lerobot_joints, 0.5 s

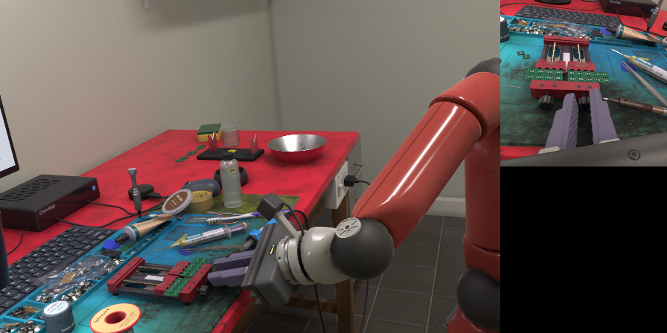R joints -48 -1 15 120 98 -61 92, 431 298 25, 94 -7 -32, 4 -94 34, 15. Torso joints 168. Camera 101 863 402, 40 -86 -32, -91 -39 -10
{"j1.pos": -48.0, "j2.pos": -1.4, "j3.pos": 14.6, "j4.pos": 119.5, "j5.pos": 97.7, "j6.pos": -61.3, "j7.pos": 91.6, "grip.pos": 13, "t1.pos": 167.7}

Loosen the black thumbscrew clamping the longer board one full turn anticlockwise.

{"j1.pos": -49.5, "j2.pos": 3.9, "j3.pos": 16.4, "j4.pos": 117.3, "j5.pos": 94.8, "j6.pos": -72.6, "j7.pos": 72.1, "grip.pos": 27, "t1.pos": 167.7}
